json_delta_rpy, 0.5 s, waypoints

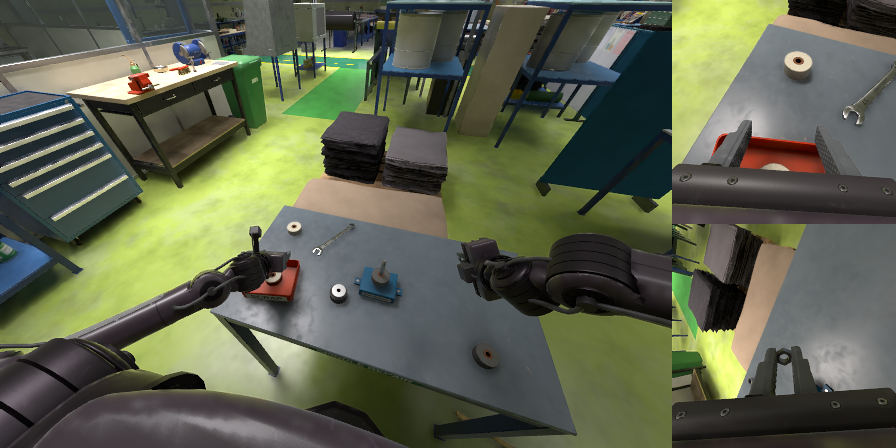R 520 -181 205, 72 7 -69, -58 -47 -66, 15. L 486 328 76, 73 18 -66, 24 -97 0, 70. Base. Camera 131 24 647, 67 20 -71, 29 -96 0

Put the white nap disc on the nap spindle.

{"right": {"position": {"x": 0.6, "y": 0.1, "z": -0.3}, "rotation": {"roll": 0.1, "pitch": 0.0, "yaw": 0.0}, "grip": 0.00}, "left": {"position": {"x": 109.6, "y": 10.3, "z": -13.1}, "rotation": {"roll": 0.3, "pitch": -2.3, "yaw": -1.5}, "grip": 0.67}, "base": {"forward": -0.1, "left": -0.1, "turn_left": 0.0}}
